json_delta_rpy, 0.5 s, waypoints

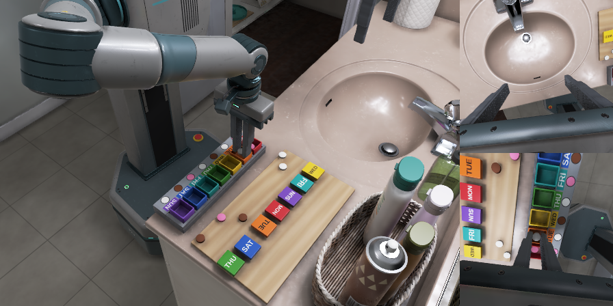R 480 -115 55, 0 0 -100, -100 -10 0, 18. L 550 283 243, 0 0 -100, 0 -100 0, 128. Camera 899 -579 726, -47 48 -74, 71 70 0

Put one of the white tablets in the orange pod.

{"right": {"position": {"x": -0.3, "y": -0.2, "z": 0.0}, "rotation": {"roll": 0.0, "pitch": 0.1, "yaw": 0.5}, "grip": 0.42}, "left": {"position": {"x": -0.3, "y": 0.0, "z": 0.2}, "rotation": {"roll": 0.0, "pitch": -0.1, "yaw": 0.0}}}
